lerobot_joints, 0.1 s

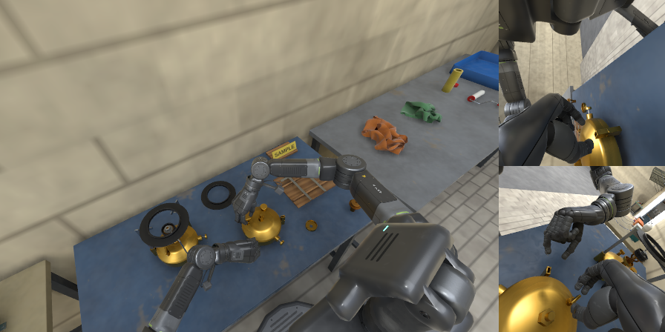R joints 78 24 -82 79 108 -68 -56, 464 -8 119, -1 -1 -100, -26 97 0, 22, tips 15 29 124, 24 65 125, 7 65 125, -9 40 66, -21 39 59. L joints 47 48 -63 113 106 -53 -112, 363 41 97, 43 -57 -71, 76 65 -6, 15, tips 15 -26 125, 15 -68 125, 7 -43 74, -10 -40 66, -22 -39 60. Torso joints 360. Base. Camera 39 205 939, 59 -33 -74, -54 -84 -5
{"right_j1.pos": 77.8, "right_j2.pos": 23.8, "right_j3.pos": -82.3, "right_j4.pos": 78.9, "right_j5.pos": 108.4, "right_j6.pos": -68.2, "right_j7.pos": -56.4, "right_grip.pos": 23, "right_thumb_x.pos": 15.2, "right_thumb_y.pos": 28.5, "right_thumb_z.pos": 124.0, "right_index_x.pos": 23.8, "right_index_y.pos": 65.3, "right_index_z.pos": 125.4, "right_middle_x.pos": 6.6, "right_middle_y.pos": 65.1, "right_middle_z.pos": 125.4, "right_ring_x.pos": -9.5, "right_ring_y.pos": 40.0, "right_ring_z.pos": 65.9, "right_little_x.pos": -21.1, "right_little_y.pos": 39.4, "right_little_z.pos": 59.4, "left_j1.pos": 46.8, "left_j2.pos": 48.0, "left_j3.pos": -62.5, "left_j4.pos": 112.8, "left_j5.pos": 106.3, "left_j6.pos": -52.9, "left_j7.pos": -111.6, "left_grip.pos": 15, "left_thumb_x.pos": 15.2, "left_thumb_y.pos": -25.8, "left_thumb_z.pos": 124.7, "left_index_x.pos": 15.1, "left_index_y.pos": -67.5, "left_index_z.pos": 125.3, "left_middle_x.pos": 6.6, "left_middle_y.pos": -43.3, "left_middle_z.pos": 73.7, "left_ring_x.pos": -9.8, "left_ring_y.pos": -39.9, "left_ring_z.pos": 65.6, "left_little_x.pos": -21.6, "left_little_y.pos": -39.2, "left_little_z.pos": 59.7, "t1.pos": 360.3, "forward.pos": 0.0, "left.pos": 0.0, "turn_left.pos": 0.0}

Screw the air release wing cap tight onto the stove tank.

{"right_j1.pos": 78.2, "right_j2.pos": 14.5, "right_j3.pos": -81.3, "right_j4.pos": 63.4, "right_j5.pos": 113.8, "right_j6.pos": -86.2, "right_j7.pos": -84.9, "right_grip.pos": 22, "right_thumb_x.pos": 15.4, "right_thumb_y.pos": 28.6, "right_thumb_z.pos": 124.0, "right_index_x.pos": 23.8, "right_index_y.pos": 65.3, "right_index_z.pos": 125.4, "right_middle_x.pos": 6.6, "right_middle_y.pos": 65.2, "right_middle_z.pos": 125.3, "right_ring_x.pos": -9.5, "right_ring_y.pos": 39.8, "right_ring_z.pos": 65.8, "right_little_x.pos": -20.9, "right_little_y.pos": 39.5, "right_little_z.pos": 59.6, "left_j1.pos": 46.7, "left_j2.pos": 48.0, "left_j3.pos": -62.5, "left_j4.pos": 112.8, "left_j5.pos": 106.4, "left_j6.pos": -52.9, "left_j7.pos": -111.6, "left_grip.pos": 16, "left_thumb_x.pos": 14.5, "left_thumb_y.pos": -26.5, "left_thumb_z.pos": 124.8, "left_index_x.pos": 14.8, "left_index_y.pos": -67.2, "left_index_z.pos": 125.2, "left_middle_x.pos": 6.6, "left_middle_y.pos": -43.4, "left_middle_z.pos": 74.0, "left_ring_x.pos": -9.8, "left_ring_y.pos": -40.0, "left_ring_z.pos": 65.1, "left_little_x.pos": -21.4, "left_little_y.pos": -39.2, "left_little_z.pos": 59.7, "t1.pos": 360.4, "forward.pos": 0.0, "left.pos": -0.1, "turn_left.pos": 0.0}
